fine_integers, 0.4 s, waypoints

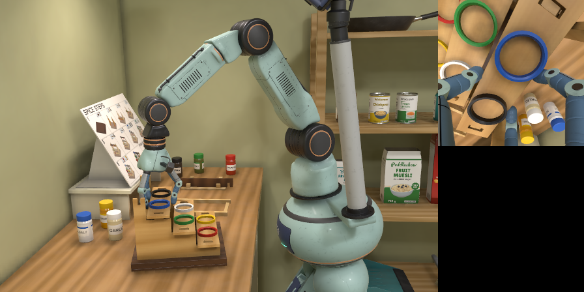R 459 132 1002, 5 0 -100, 100 -7 5, 71, tips 0 -49 147, 35 21 146, -36 21 146. Base. Camera 428 1373 1445, -12 -97 -23, -99 13 -3
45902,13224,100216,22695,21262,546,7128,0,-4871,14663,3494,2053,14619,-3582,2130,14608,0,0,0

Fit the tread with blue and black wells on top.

45905,13224,99435,22723,21230,538,5650,0,-4671,14663,3494,1954,14619,-3582,2030,14608,-16,5,-2
